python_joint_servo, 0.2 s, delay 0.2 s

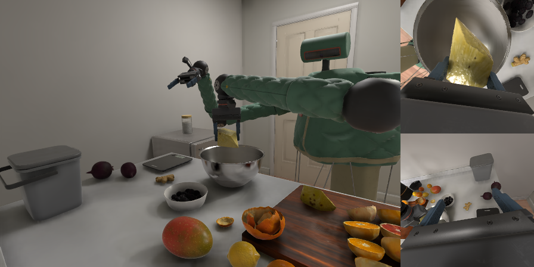R joints 72 22 -43 107 -117 69 17, 814 86 1299, 52 75 -41, 82 -58 -2, 110. L joints 100 64 -88 125 97 -101 -34, 614 315 1082, 0 9 -100, 100 -9 -1, 75. Torso joints 637. Camera 712 1186 1283, 1 -98 -20, -100 0 -5
right.servo_j([1.264, 0.386, -0.748, 1.873, -2.034, 1.210, 0.296])
right.gripper.move(0.110)
left.servo_j([1.747, 1.121, -1.538, 2.190, 1.688, -1.758, -0.593])
left.gripper.move(0.075)
torso.move(0.637)

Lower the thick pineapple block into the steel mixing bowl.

right.servo_j([1.263, 0.385, -0.749, 1.874, -2.035, 1.209, 0.297])
left.servo_j([1.730, 1.117, -1.557, 2.194, 1.660, -1.722, -0.657])
left.gripper.move(0.073)
